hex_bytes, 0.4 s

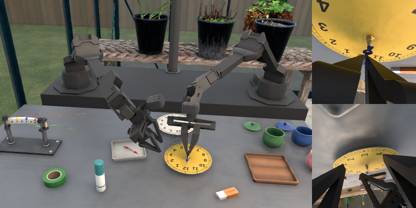R 25 511 705, 67 74 -9, 12 1 99, 51. L 114 517 677, -12 76 -64, 97 -4 -23, 3. Camera 1387, 1 46 89, 100 -3 0

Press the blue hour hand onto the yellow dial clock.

8008008008008008003D681A7FB81880680F7F9FA4
